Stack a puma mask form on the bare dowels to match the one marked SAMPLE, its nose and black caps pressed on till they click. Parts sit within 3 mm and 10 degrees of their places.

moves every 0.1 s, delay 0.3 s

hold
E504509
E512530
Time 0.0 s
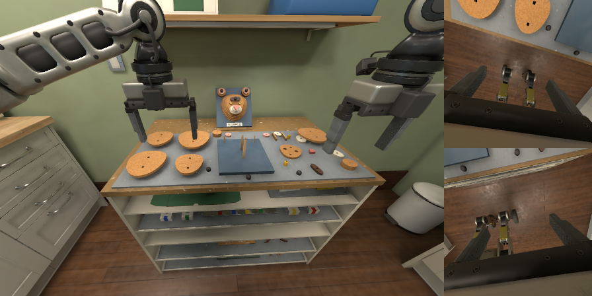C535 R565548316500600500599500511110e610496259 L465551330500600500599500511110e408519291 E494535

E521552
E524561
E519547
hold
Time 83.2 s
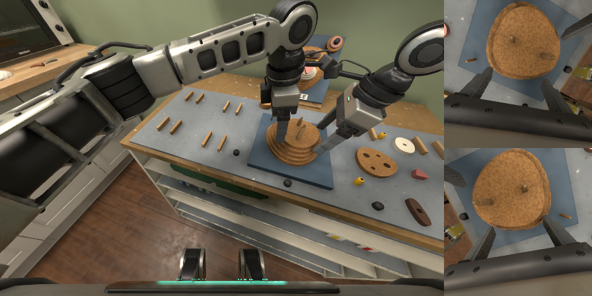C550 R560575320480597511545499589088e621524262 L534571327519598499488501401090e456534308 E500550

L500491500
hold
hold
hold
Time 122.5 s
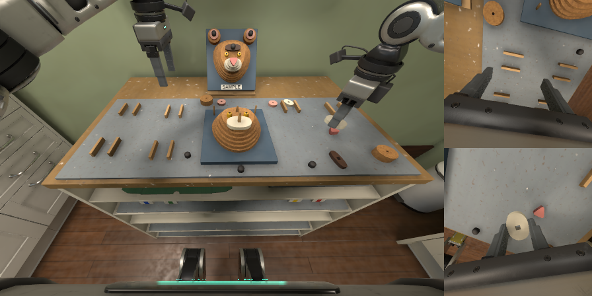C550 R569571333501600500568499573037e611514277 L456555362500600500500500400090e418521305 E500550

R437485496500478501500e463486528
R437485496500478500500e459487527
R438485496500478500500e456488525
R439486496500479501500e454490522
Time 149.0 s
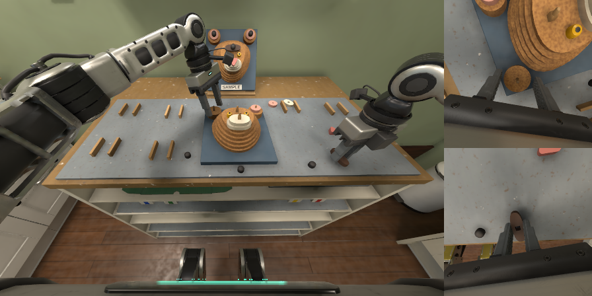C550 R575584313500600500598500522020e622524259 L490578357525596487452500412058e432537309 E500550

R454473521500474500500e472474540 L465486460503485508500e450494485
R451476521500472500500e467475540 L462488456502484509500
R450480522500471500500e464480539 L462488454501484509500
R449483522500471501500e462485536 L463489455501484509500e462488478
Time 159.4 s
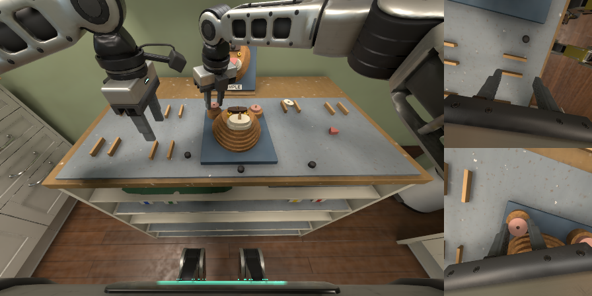C550 R489577359492599513586500552032e551516308 L457565317500600500500500400058e392528290 E500550

hold
hold
R500501500500500500514
R500501500500500500509
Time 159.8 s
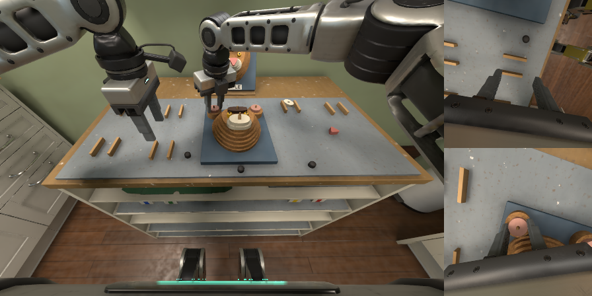C550 R489580359492599513586500552032e551517308 L457565317500600500500500400058e392528291 E500550

R500500500
hold
R500499500
R500495500
R502489500500499500500
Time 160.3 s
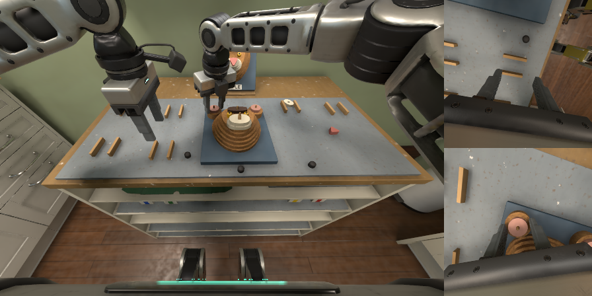C550 R489580359492599513586500552041e551517308 L457565317500600500500500400058e392528291 E500550

R510483503499495500500
R521480506498489499500
R536481510496481497500e516494498
R549485514495474495514e518498498
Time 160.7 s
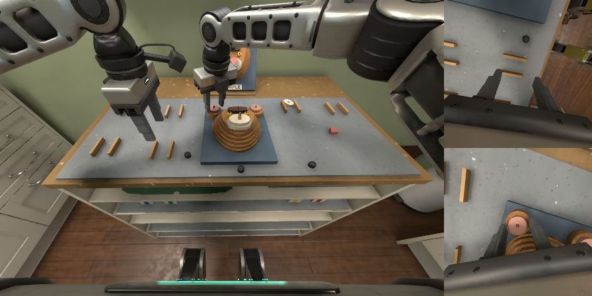C550 R490577359492599513585500553041e551516308 L457565317500600500500500400058e392528291 E500550

R556491517495470495500e517502499
R558497517496469494500e514504500
R559501517497469493500e511506501
R559504517497469493500e509507500
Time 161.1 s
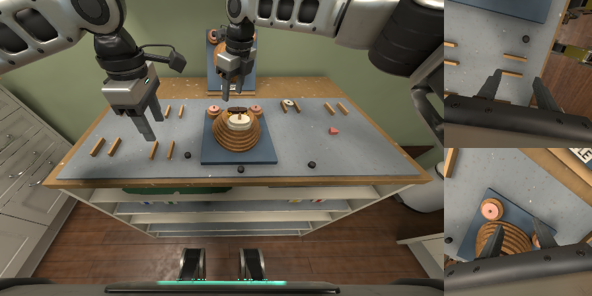C550 R511569365495600504560500580055e560515307 L457565317500600500500500400058e392528291 E500550

R559508518498468493500e508509501
R559511519499468492500e506510501
R558515519500469492500e507512501
R554517518501472493500e507511502
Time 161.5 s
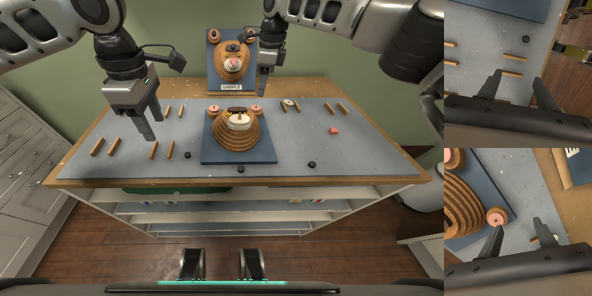C550 R536571372504600499517500598055e564518307 L457565317500600500500500400058e392528290 E500550

R541518514501478494500
R525515510501485496500
R512511505501493498500
R504506502
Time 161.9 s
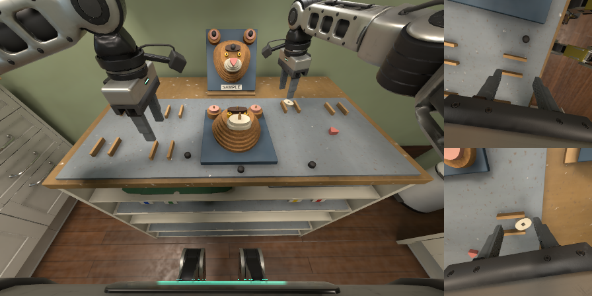C550 R559578380513599503477500597055e567523307 L456565317500600500500500400058e392528290 E500550

R500503500
hold
hold
hold
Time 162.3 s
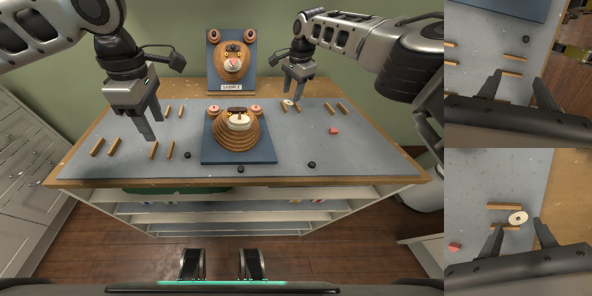C550 R562581381515599505471500596055e568525308 L457565317500600500500500400058e392528291 E500550

R499502500500498500500
R499505500500496500500
R499509500500496500500
R499513501500496500500
R499514501
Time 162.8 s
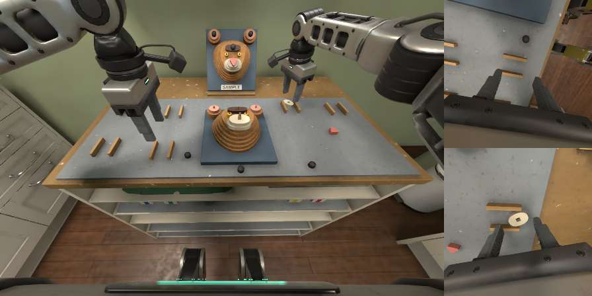C550 R562582381515599505469500595055e568525307 L457565317500600500500500400058e392528291 E500550

R499513500
R500509500
R500504500500500500460
R500501500500500500460
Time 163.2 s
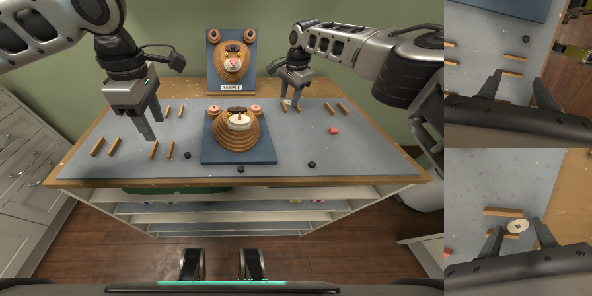C550 R561588381515599506465500594055e569528308 L457565317500600500500500400058e392528290 E500550

R499500500500500500460
R500500500
R500499500
R500495500
R499488499500499500500
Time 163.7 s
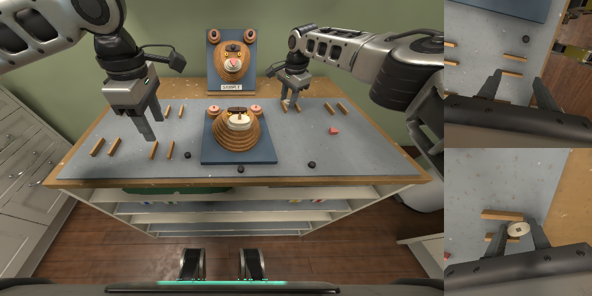C550 R561589381515599505465500594041e568529308 L457565317500600500500500400058e392528290 E500550

R493479493500496500500
R486471485500492500500
R476467476500486500500e523472489
R468467468499482500500e521472487
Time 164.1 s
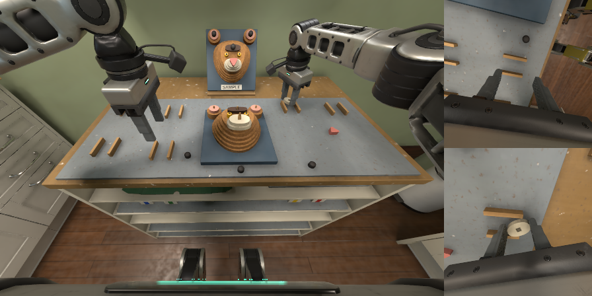C550 R560584380515599506463500593041e571526307 L457565317500600500500500400058e392528290 E500550

R462469462499479500500e518475487
R459472459499477501500e514479488
R457475457499475501500e508481490
R456478456499475500500e503483492
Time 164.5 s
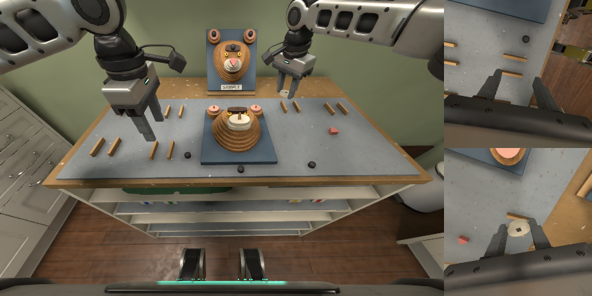C550 R547570367513599510441500580041e580514302 L457565317500600500500500400058e392528290 E500550

R455480455499475500500
R454483455499474500500
R454489455499474500500
R456494457499476500500e486491502
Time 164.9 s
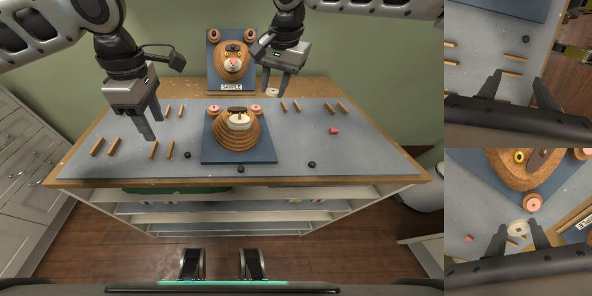C550 R528560348509599514415500553041e582506298 L457565317500600500500500400058e392528291 E500550

R466500466499481501500e488493502
R477504477499487501500
R488506488499493501500
R495506496
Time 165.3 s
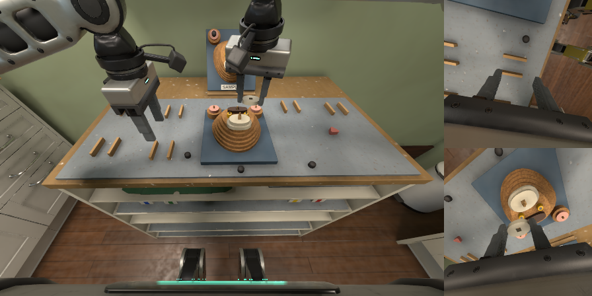C550 R511557331504599516402500522041e577503299 L457565317500600500500500400058e392528291 E500550

R499503500500500500500
hold
hold
R500501501
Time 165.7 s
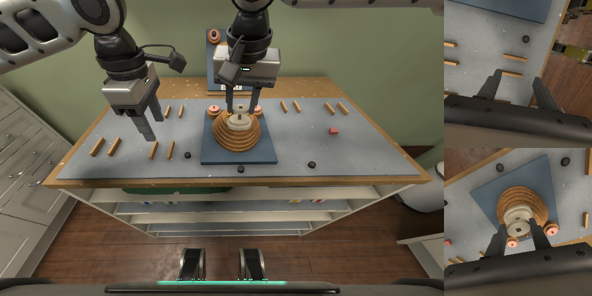C550 R507559327502599515401500515041e576503299 L457565317500600500500500400058e392528291 E500550

hold
R501504501
R501506501
R500508500
R500509500
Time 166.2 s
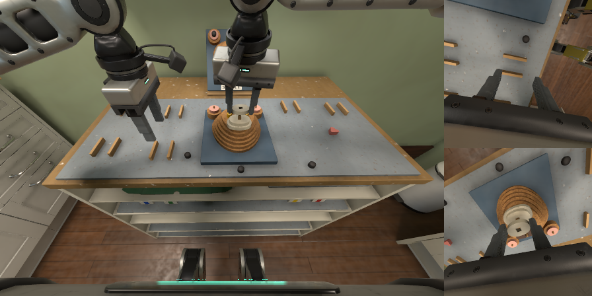C550 R508559328502599515401500516041e576504300 L457565317500600500500500400058e392528291 E500550

R500509500
R500509500
R500508500
R500504500
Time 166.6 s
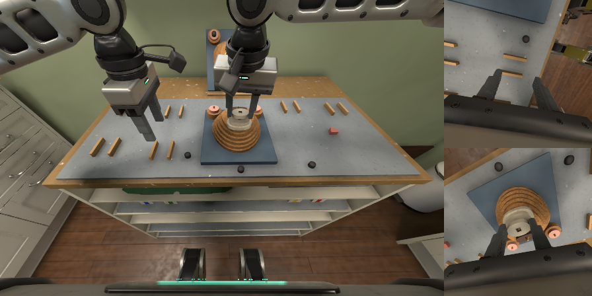C550 R508563328502599515401500516041e576505300 L457565317500600500500500400058e392528291 E500550

hold
hold
R500501500500500500514
R500501500500500500508
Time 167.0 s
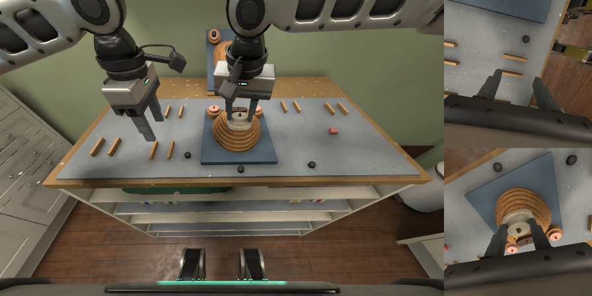C550 R508565328502599516401500516041e576507301 L457565317500600500500500400058e392528291 E500550

hold
hold
R500498500
R500493500
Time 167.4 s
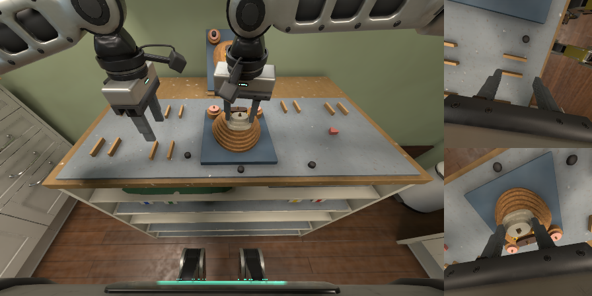C550 R508565328502599516401500516049e576507301 L457565317500600500500500400058e392528290 E500550

R505488499500503500500 L503501499500502501500
R513484495499507500500 L507502498500506501500
R526487490497512500482 L516504496500513501500
R540494484496519501500e533496482 L526506493500522502500e519491513
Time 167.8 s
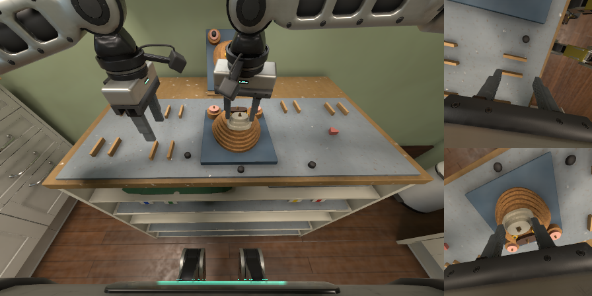C550 R508562328503599515402500517049e577506300 L457565317500600500498500400058e392528291 E500550

R550503480496525502500e543501476 L533508491501528503473e525489517
R554512479496527502500e546509473 L535508491502530503500e530495519
R553519479496527502500e546515470 L536509491501531503500e533500519
R551525479496526502500e544520467 L537509491501531503500e534501517
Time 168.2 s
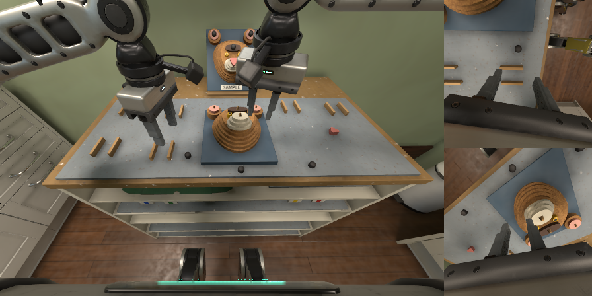C550 R524560321504599510410499543031e590504293 L467568315497600501469500405043e400525296 E500550

R548529480496524503500e540523465 L537509491502531502500e535501515
R544532482496522503500 L537509491503532502500
R535530486497518502500 L537509491503532502500
R523524491499512501500 L538509491502531501500
